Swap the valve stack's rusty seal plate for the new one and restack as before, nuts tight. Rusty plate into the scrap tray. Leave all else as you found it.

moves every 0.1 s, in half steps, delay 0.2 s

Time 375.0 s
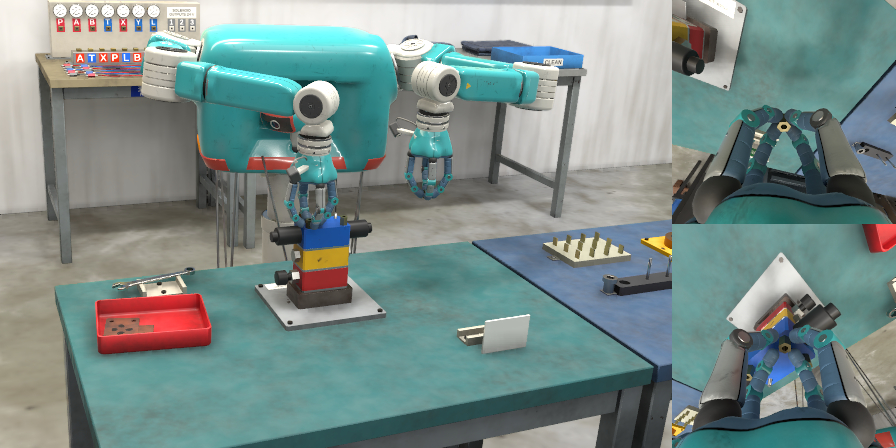C520 R496634620499600500440499580021t500482623i517500623m500517623r483500623e428577645 L550627647500600500496500600008t500511622i511500623m500489623r489500623e605582692

R499498502500376500500 Li482504489m499517490r518504489
R501498503500376500500 Li482504489m499517490r518504489
R499496502500378500500t500504500i495500500m500496500r504500500 Li482504489m499517490r518504489
R499498502502378501500r505500500 Li482504489m499517490r518504489
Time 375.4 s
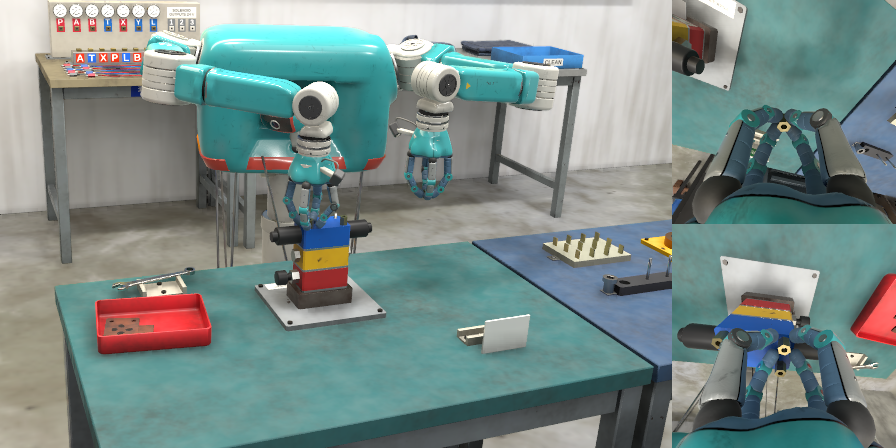C520 R496635620500600500400500503022t500482623i517500623m500518623r482500623e427578645 L550627647500600500496500600008t500511622i511500623m500489623r489500623e605582692

R497500501502386501500t500504500i494500500m500495500r504500500 Li482504489m499517490r518504489
R499498502500428500500t500504500i494500499m500495500r504500500 Li482504489m499517490r518504489
R499496502t500504500i494500499m500495500r503500500 Li482504489m499517490r518504489
R499496502500496500500t500504500i499500499m500495500r500500499 Li482504489m499517490r518504489
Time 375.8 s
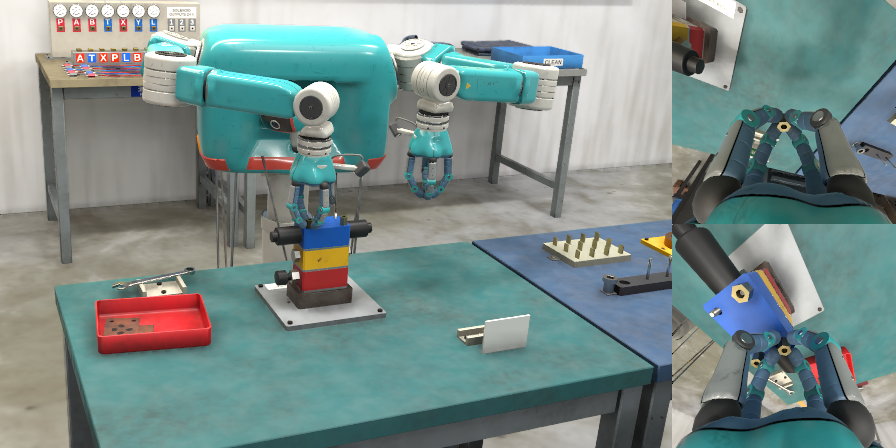C520 R496635620500600500431500428014t500486623i513500624m500514623r486500623e428579645 L550627647500600500496500600008t500511622i511500623m500489623r489500623e605582692

Rt500502500i498500499m500499499r502500499 Li482504489m499517490r518504489
Rt500505497i490500495m500491495r510500495 Li482504489m499517490r518504489
Rt500510494i483500491m500484491r517500492 Li482504489m499517490r518504489
Rt500513492i478500487m500480488r521500488 Li482504489m499517490r518504489
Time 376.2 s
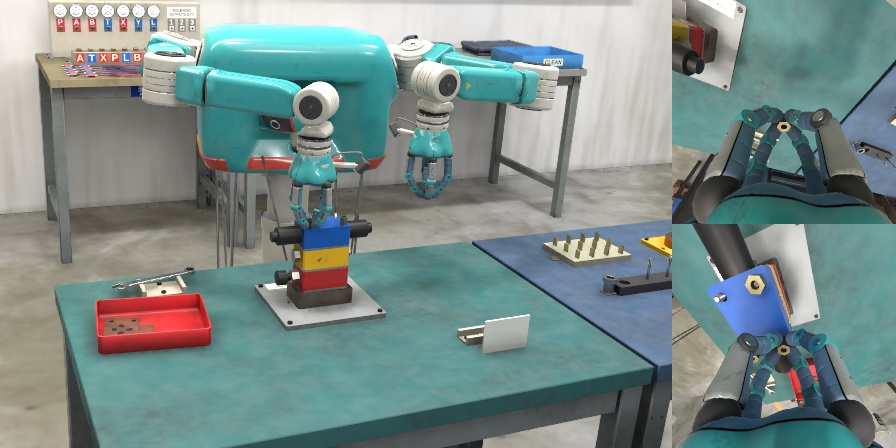C520 R496635620500600500434500425010t500489623i512500624m500512623r487500623e428579645 L550627647500600500496500600008t500511622i511500623m500489623r489500623e605582692

Ri479500487 Li482504489m499517490r518504489
Li482504489m499517490r518504489
Ri480500488r519500489 Li482504489m499517490r518504489
R499496502500518500500t500518488i472500480m500473481r527500481 Li482504489m499517490r518504489
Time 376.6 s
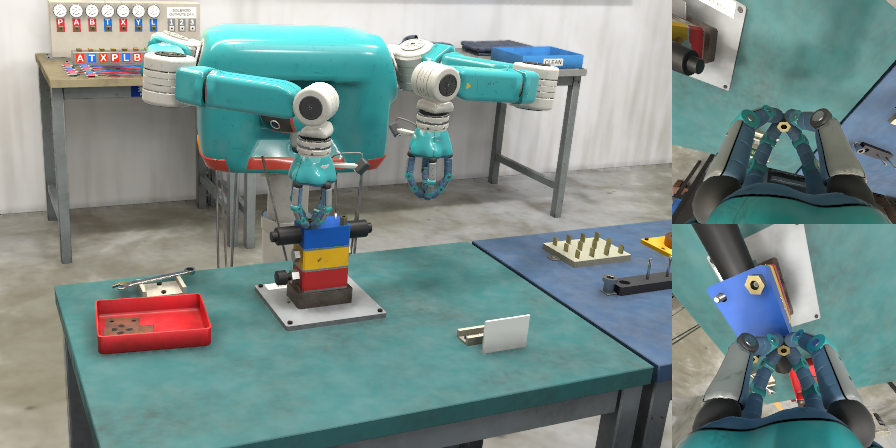C520 R496635620500600500434500425008t500490623i510500623m500511623r488500623e428579645 L550627647500600500496500600008t500511622i511500623m500489623r489500623e605582692

R499496502498562499500t500527478i462500463m500462464r538500465 Li482504489m499517490r518504489
R501496503498598499500t500530473i459500456m500460457r540500458 Li482504489m499517490r518504489
R501496503498614499500r540500458 Li482504489m499517490r518504489
R501496503500616500500t500529474 Li482504489m499517490r518504489
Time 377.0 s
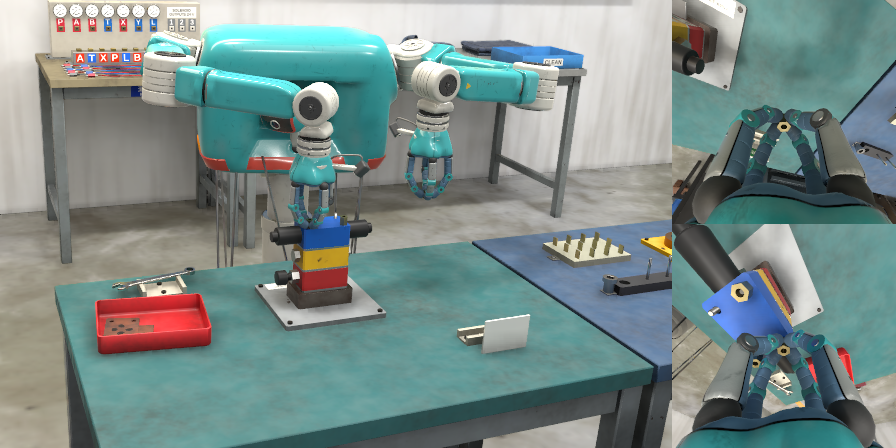C520 R496635620500600500410500456006t500490622i510500623m500510622r489500622e427579645 L550627647500600500496500600008t500511622i511500623m500489623r489500623e605582692

R501494503500616500500r540500459 Li482504489m499517490r518504489
R501494503498618499500 Li482504489m499517490r518504489
R501494503497618501500 Li482504489m499517490r518504489
R501494503498616499500 Li482504489m499517490r518504489
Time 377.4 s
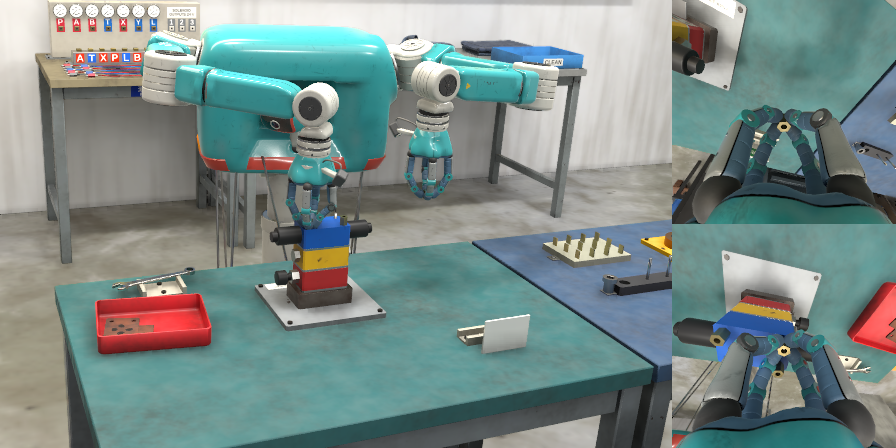C520 R496635620500600500408500539006t500491622i510500623m500510622r489500622e427578645 L550627647500600500496500600008t500511622i511500623m500489623r489500623e605582692

R501494503498616499500 Li482504489m499517490r518504489
R500494504500618500500 Li482504489m499517490r518504489
R501494507500618500500t500525478 Li482504489m499517490r518504489
R500494509500618500500 Li482504489m499517490r518504489
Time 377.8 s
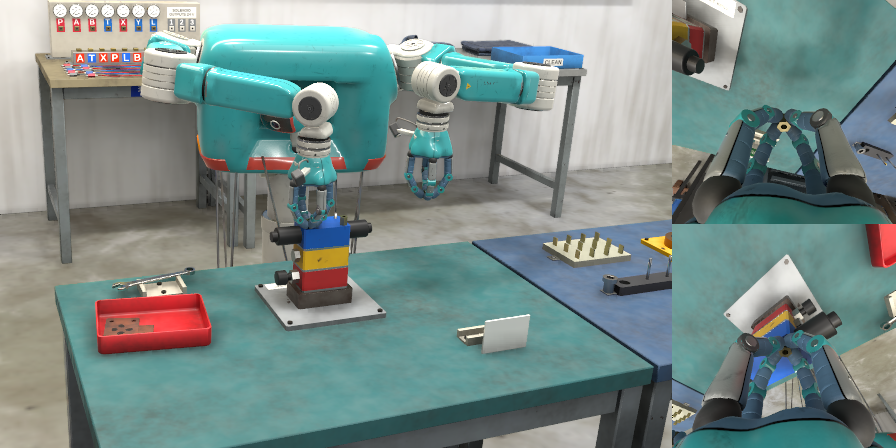C520 R496635619500600500469500595006t500494620i508500622m500513623r490500622e428577645 L550627646500600500496500600008t500511622i511500623m500489623r489500623e605582692

R502494510498616499500t500524480m500457455 Li482504489m499517490r518504489
R504494511498600499500 Li482504489m499517490r518504489
R506494510500556500500t500523481i462501458r539501459 Li482504489m499517490r518504489
R507494508500520500500 Li482504489m499517490r518504489
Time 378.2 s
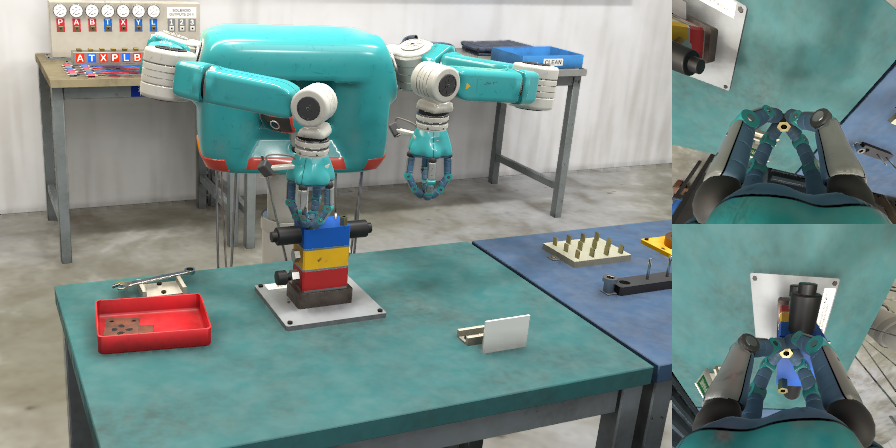C520 R495635619500600500547500588006t500494619i507500622m500514623r490500622e427576645 L549627647500600500496500600008t500511622i511500623m500489623r489500623e605582692

Ri463501459m500456454r540501458 Li482504489m499517490r518504489
Ri463501459r540501458 Li482504489m499517489r518504488
R510486507t500515489i473501478m500468476r529501478 L493498501500486500500i482504489m499517489r518504488
R510466507t500503498i495500497m500493497r506500497 L473498496498456499500i482504489m499517490r518504489
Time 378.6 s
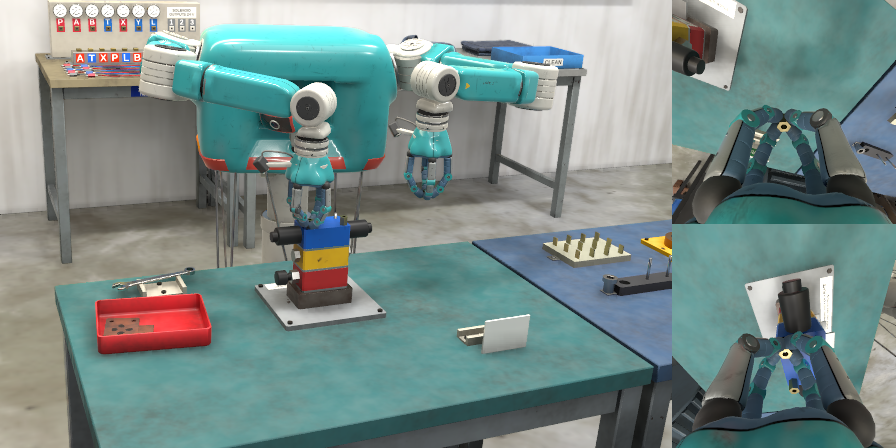C520 R495635620499600500555500584006t500494620i507500622m500514623r489500622e427576645 L549627647500600500496500600008t500511622i511500623m500490623r489500622e605582692

R498448508t500499500i501500500m500501500r499500500 L448496489498428499500i482504489m499517490r518504489
R470440508t500498499i502500499m500503500r499500499 L422496483498410499500i482504489m499517490r518504489
R430460507500502500500t500491502i510500501m500510502r491500501 L400496477497402496500i482504489m499517490r518504489e424494446
R400472506t500481503i518500501m500516501r484500501 L388498471497398496500i482504489m499517490r518504489e407492443
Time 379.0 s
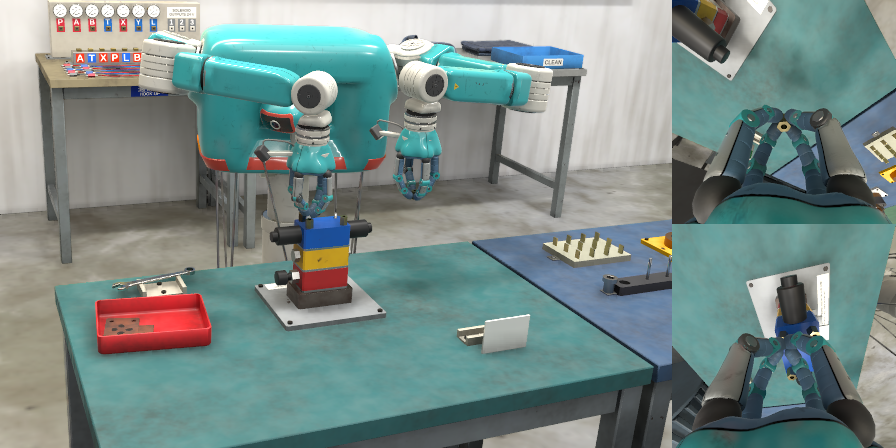C520 R493627621500600500555501584006t500493620i509500622m500512623r489500622e424572645 L539627644499600500452500588008t500511622i511500623m500490623r489500622e597583686

R386476508500504500500t500474503i526500501m500522500r477500501 L389498472496396498500i482504489m499517490r518504489e408494452
R381480512502504501500t500470502i529500501m500526500r473500501 L398500478496396498500i482504489m499517490r518504489
R384472512500504500500t500470501i531500500m500529499r471500500 L414496481496400498500i482504489m499517490r518504490
R386478512t500470500i530500499m500529499r470500499 L439510489496408498500i482504489m499517490r518504490
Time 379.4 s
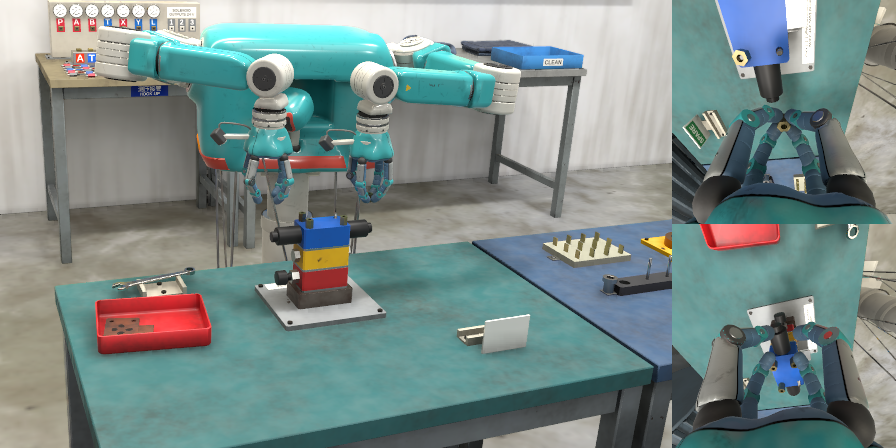C520 R470622622500600500557500582052t500468623i531500623m500533624r468500624e401567647 L516627638500600500405500531008t500511622i511500623m500490623r489500622e577581675

R398480509502502501500t500471499i530500499m500529499r470500499 L464512492496428500500i482504489m499517490r518504489
R423484508502502501500t500479499i524500499m500523499r476500499 L486506496497460501500i482505489m499517490r518504489
R451488506500502500500 Li482505489m499517490r518505489
R477492502500502500500t500495500 L501496503i482505489m499517490r518505489
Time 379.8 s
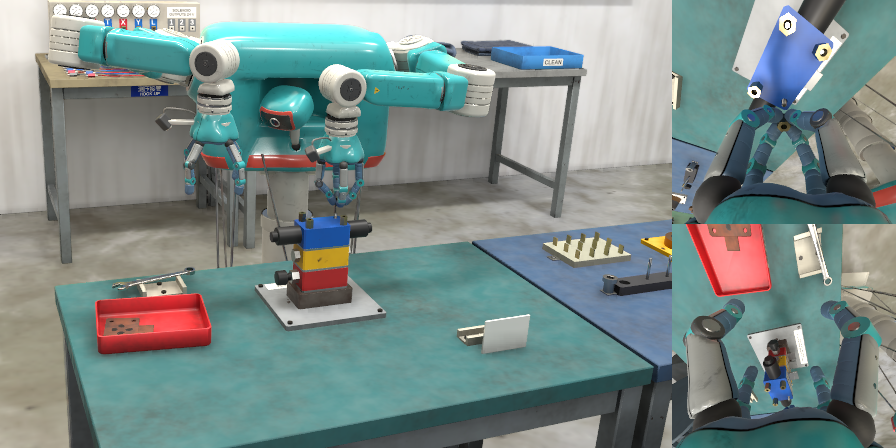C520 R449618623500600500559500581120t500432623i566500623m500566624r434500624e382565653 L507629636500600500402500480008t500511622i511500623m500490623r489500623e568583672

Ri502500500m500502500 Li482505489m499517490r518505489
Li482505489m499517490r518505489
Li482505489m499517490r518505489
L497500501i482505489m499517490r518505489
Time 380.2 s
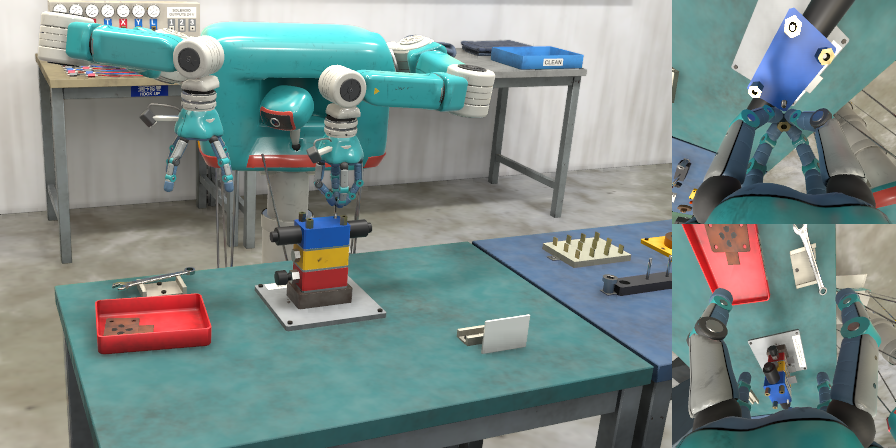C520 R446618623500600500559500580126t500427623i573500623m500573623r427500623e379565654 L507629636500600500402500479008t500511622i511500623m500490623r489500623e569583672

L495508496i482505489m499517490r518505489
L495514491i482505489m499517490r518505489
L496514494i482505489m499517490r518505489
L498512499i482505489m499516490r518505489
L499510502i482505489m499516490r518505489
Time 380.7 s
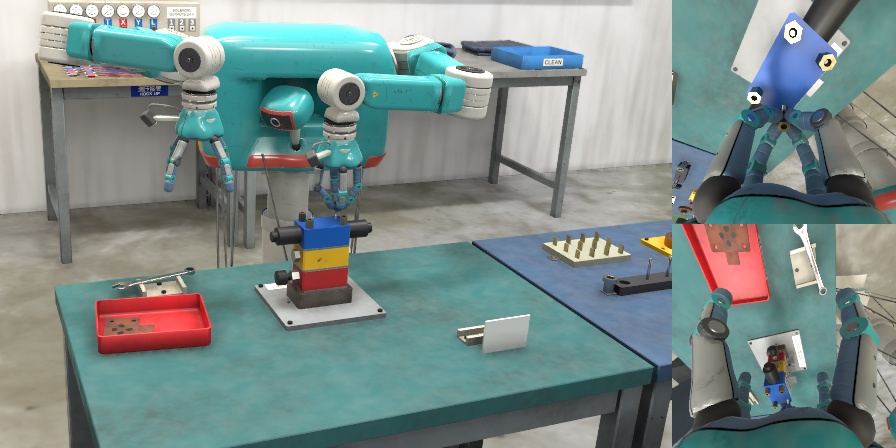C520 R446618623500600500559500580126t500427623i573500623m500573623r427500623e379565654 L506632634500600500402500479008t500511622i511500623m500490623r489500623e567584672

L499508502i482505489r518505489
L501504503i482505489m499516491r518505489
Li482505489m499516491r518505489
L501500503i482505489m499516491r518505489
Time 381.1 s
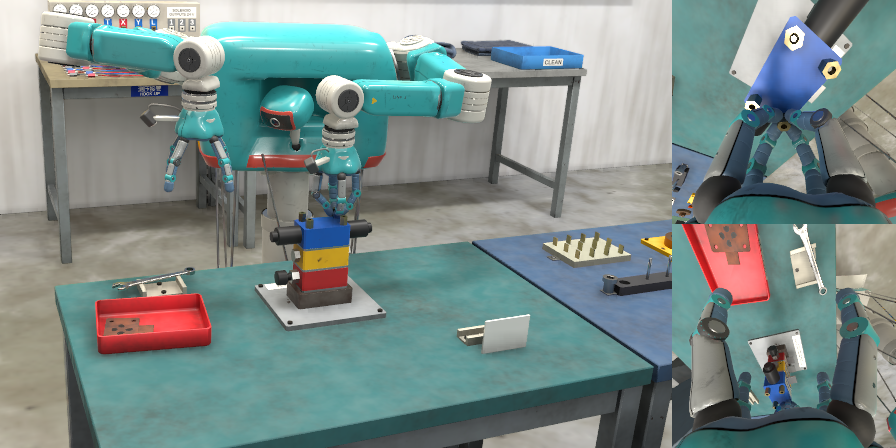C520 R446618623500600500559500580126t500427623i573500623m500573623r427500623e379565654 L506634634500600500402500479008t500511622i511500623m500490623r489500622e567585672

Li482505489m499516491r518505489
L501500503500520500500i482505489m499516491r518505489
L501500503502564501500i482505489m499516491r518505489
L501500503503604499500i482505489m499516491r518505490
L501500503503620499500i482505489m499516491r518505490
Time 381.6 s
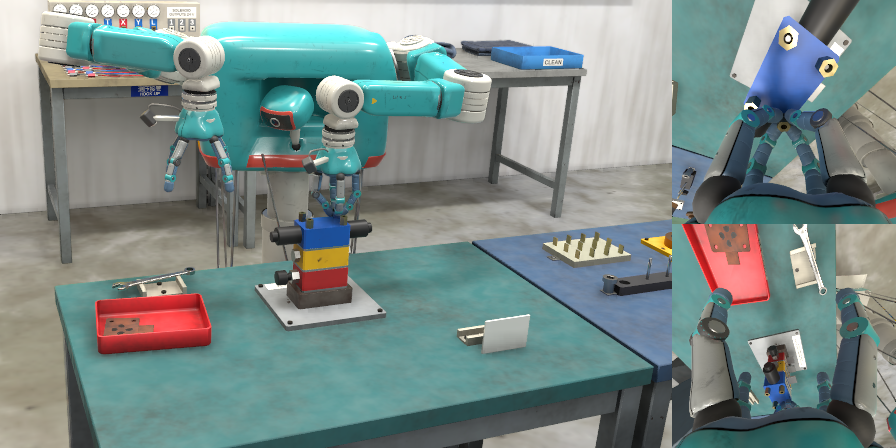C520 R446618623500600500559500580126t500427623i573500623m500573623r427500623e379565654 L506634634500600500400500499008t500511622i511500623m500490623r489500622e567585672

L501500503504622502500i482505489m499516491r518505489e502496501
L501500503504624502500i482505489m499516491r518505489
L501500503502624501500i482505489r518505489
L501500503503622499500i482505489m499516491r518505489
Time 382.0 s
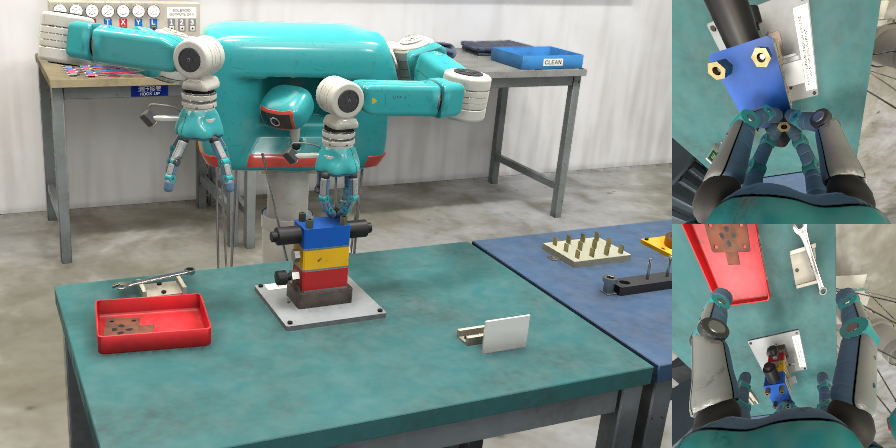C520 R446618623500600500559500580126t500427623i573500623m500573623r427500623e379564654 L506634634500600500436500577008t500511622i511500623m500490623r489500623e567584672

L501500503504622500500i482505489r518505489
L501500503504622500500i482505489r518505489e502496501
L501500503504622502500i482505489r518505489
L501500503504622502500i482505488m499516490r518505489
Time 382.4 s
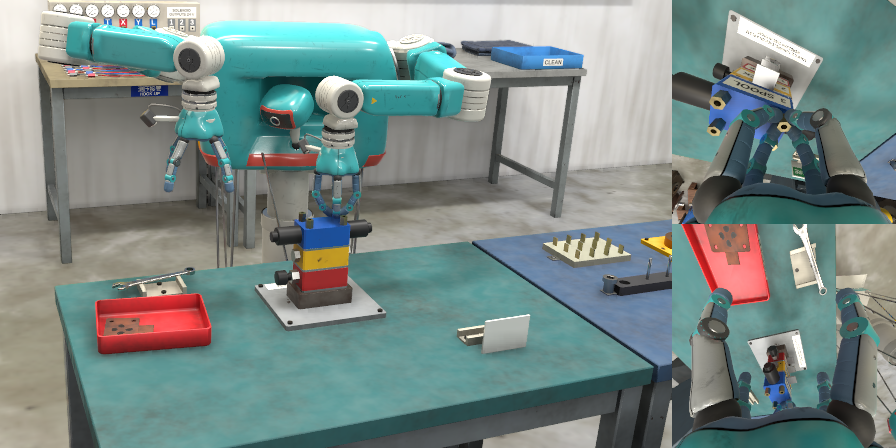C520 R446618623500600500559500580126t500427623i573500623m500573623r427500623e379564654 L506634634500600500520500598008t500511622i511500623m500490623r489500623e567584672

L503500504502622501500i482505489r518505489
L503500504502622501500i482505489r518505489e501494498
L501500503503624499500t500486492i482505489r518505489
L501500503503622499500t500487493i482505489m499517491r518505489
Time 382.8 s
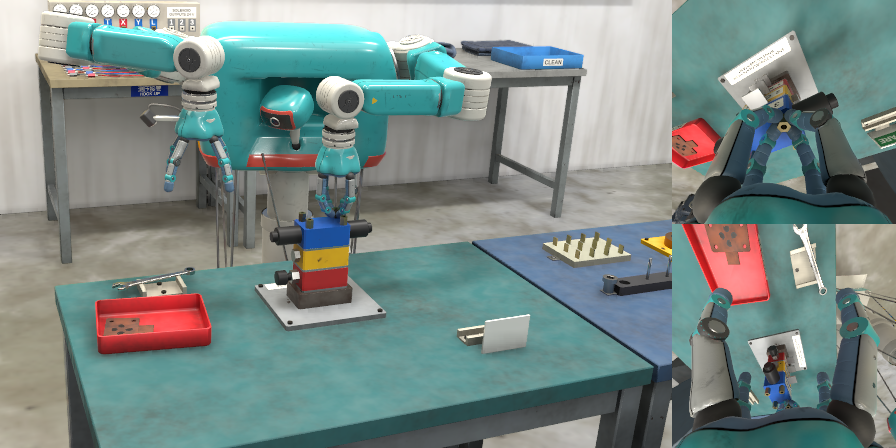C520 R446618623500600500559500580126t500427623i573500623m500573623r427500623e379565654 L506634634499600500589501545008t500510622i511500622m500489623r489500622e567583672

L501500503504622500500i482505489m499517491r518505489
L503500504504622502500i482505489r518505489e502498501
L503500504504622502500t500487492i482505489m499517490r518505489
L503502504502622501500i482505489m499517490r518505489
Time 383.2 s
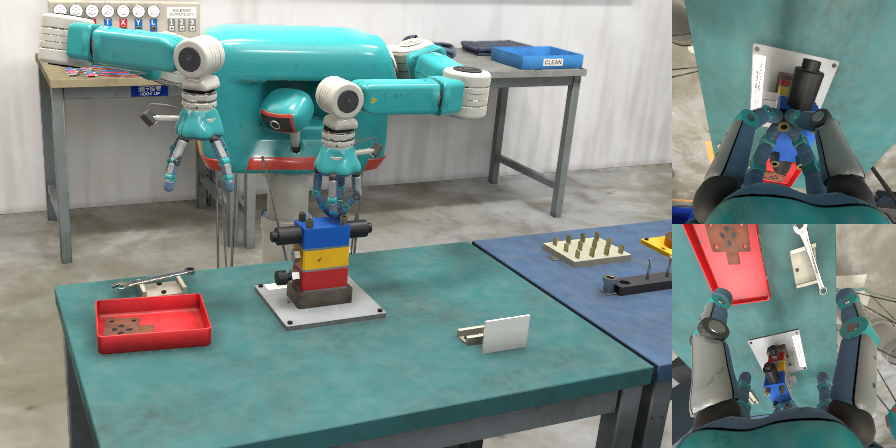C520 R446618623500600500559500580126t500427623i573500623m500573623r427500623e379565654 L506634634500600500591500458008t500510622i511500622m500489623r489500622e567583672

L503502504503622499500i482505489m499517490r518505489
R501496503 L503500504503622499500i482505489m499517490r518505489
L503500504503622499500i482505489m499517490r518505489e502498501
L503500504504622502500i482505489m499517490r518505489
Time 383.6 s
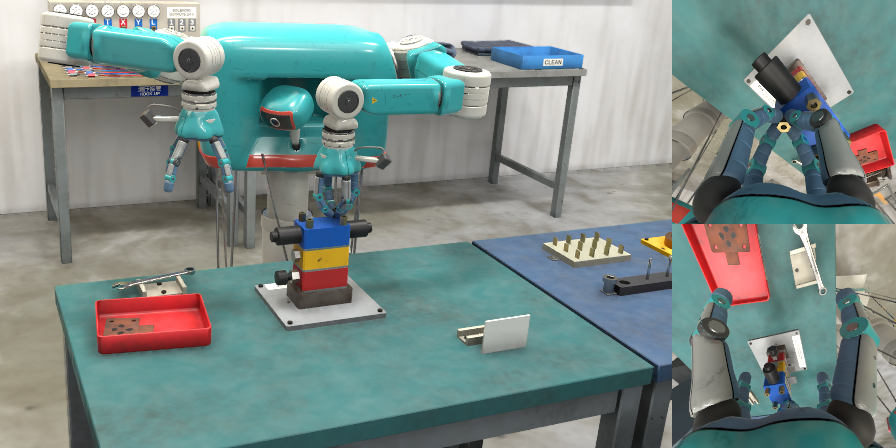C520 R446618623500600500559500580126t500427623i573500623m500573623r427500623e379565654 L506634634500600500524500403008t500510622i511500622m500489623r489500622e567583672

L503500504504624502500i482505489m499517490r518505489
L503500504502622501500i482505489r518505489e504498502
L503500504503604499500t500492496i489503494m500510495r511503494
L501500503503558499500t500499499i498501499m500502499r502501499
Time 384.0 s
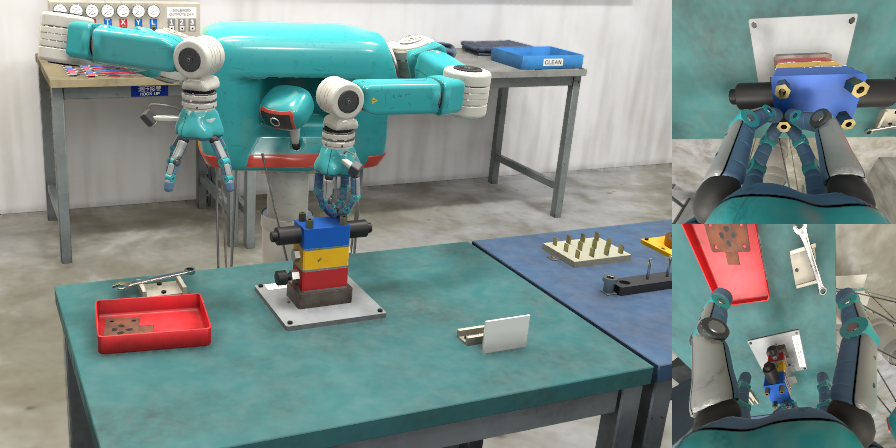C520 R446618623500600500559500580126t500427623i573500623m500573623r427500623e379564654 L506634634500600500439500421008t500511622i511500622m500490623r489500622e567583672

L501498503500500500500t500501500i501500500m500499500r499500500
L501498503498438499500t500502500i502500500m500497500r498500500
L501498503498396499500t500503500i503500500m500496500r497500500
L502498501496380498500t500503500i504500500m500496500r496500500e503498499
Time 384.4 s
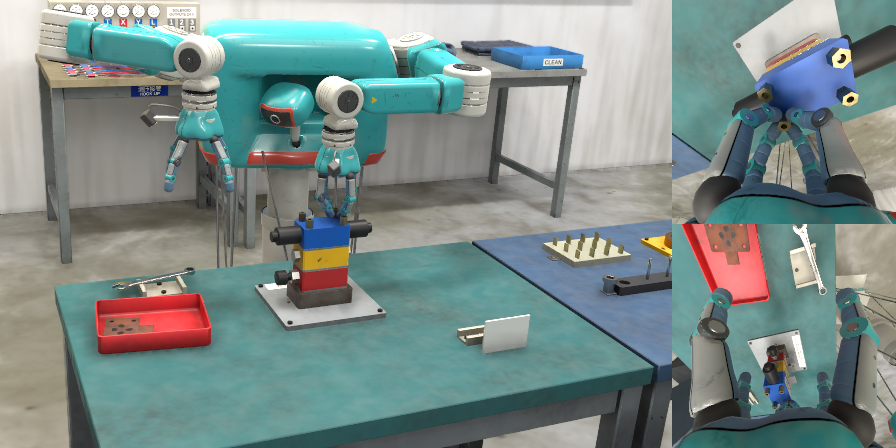C520 R446618623500600500559500580126t500427623i573500623m500573623r427500623e379564654 L506634634500600500435500424012t500513623i513500623m500488623r487500623e567583672

L502496501496378498500t500502499i503500500
L499496502496378498500m500497500
L499494502496378498500t500501500i501500500
L500498504498378499500i501500500r499500500
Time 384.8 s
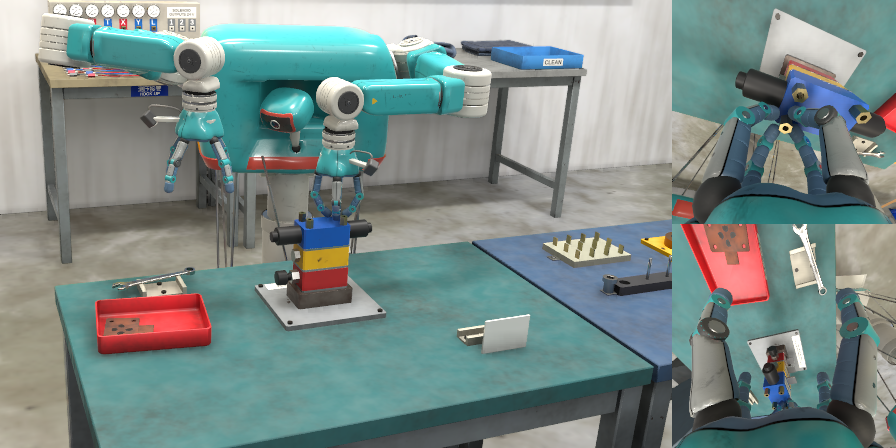C520 R446618623500600500559500580126t500427623i573500623m500573623r427500623e379565654 L506634634500600500517500402019t500516622i516500623m500484623r484500623e567583672

L499496502498378499500t500501500m500499500r499500500e498496499
L500496500496378498500t500501500i501500500
L500496500496376498500
L499496502496378498500
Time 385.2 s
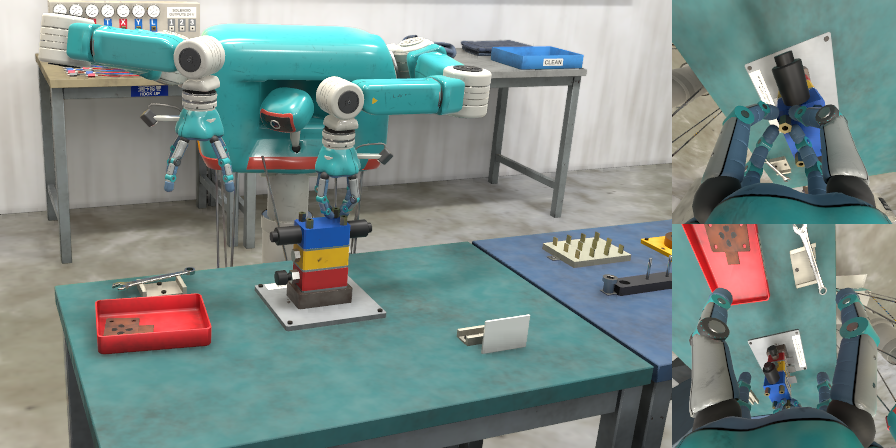C520 R446618623500600500559500580126t500427623i573500623m500573623r427500623e379566654 L506634634500600500588500452021t500517623i517500623m500483623r483500623e567582672

L499498502496378498500
L499498502496378498500
L501498503496378498500e500498500
L501498503497378501500
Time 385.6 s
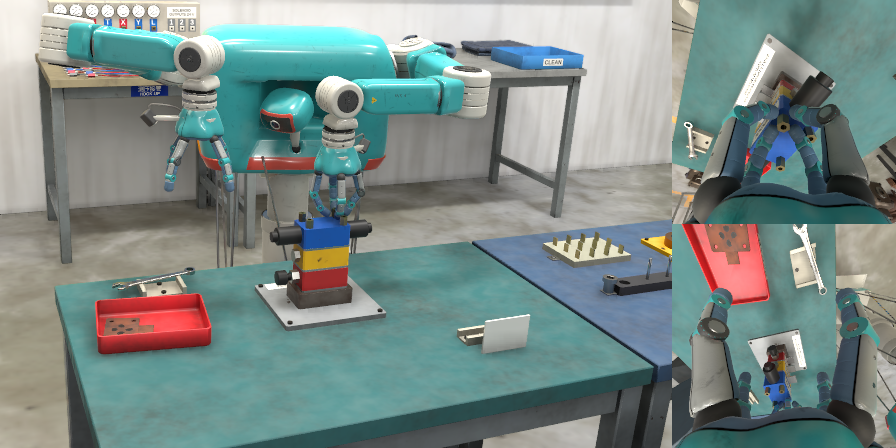C520 R446618623500600500559500580126t500427623i573500623m500573623r427500623e379565654 L506634634500600500592500539021t500517623i517500623m500483623r484500622e567583672

L499496502496378500500
L499496502496378498500
L499496502498378499500
L499496502498378499500e498498499
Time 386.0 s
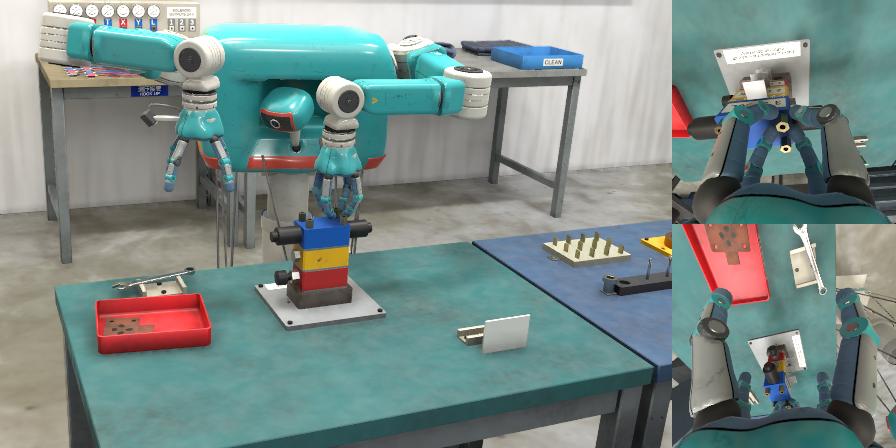C520 R446618623500600500559500580126t500427623i573500623m500573623r427500623e379565654 L506634634500600500527500596021t500517623i517500623m500483623r483500623e567584672

L499496502496378498500
L499496502496378498500
L501498503496378498500
L501498503496378498500
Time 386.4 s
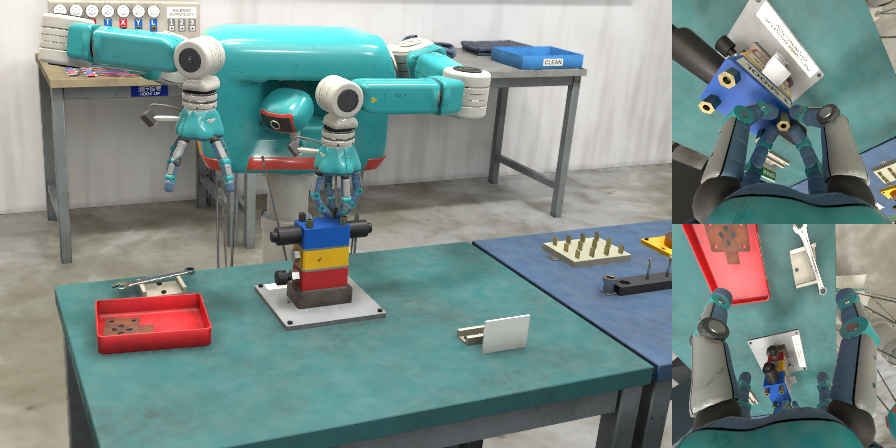C520 R446618623500600500559500580126t500427623i573500623m500573623r427500623e379565654 L506634634500600500442500581021t500517623i517500623m500483623r483500623e567584672

L499496502496378500500t500496500i496500500m500504500r504500500
L499496502496378500500e500498500
L501496503498396499500i496500500m500504500r504500500
L499498502498442499500t500496500i495500500m500505500r505500500
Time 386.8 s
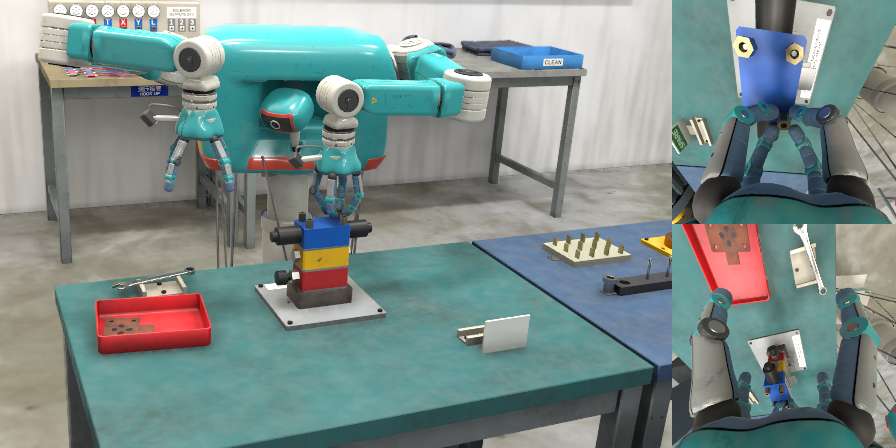C520 R446618623500600500559500580126t500427623i573500623m500573623r427500623e379565654 L506634634500600500400500505017t500515623i515500623m500485623r485500623e567584672

L499500502t500501500r505500500
L499498502500498500500i495500500m500505500r505500500
Lt500498499i497500498m500503498r503500498
L501498503500518500500t500492497i490500494m500510494r510500494
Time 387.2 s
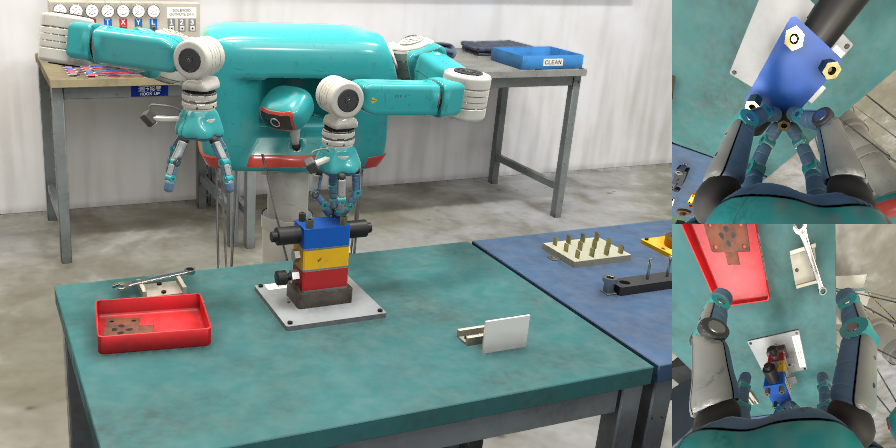C520 R446618623500600500559500580126t500427623i573500623m500573623r427500623e379565654 L506634634500600500402500479013t500515623i513500624m500488624r488500624e567584672

L499498502502564501500t500487494i483500489m500516489r517500489
L499496502502604501500t500487493i481500488m500518488r519500488
L501496503502620501500m500518489r518500489
L501496503502622501500e502494501
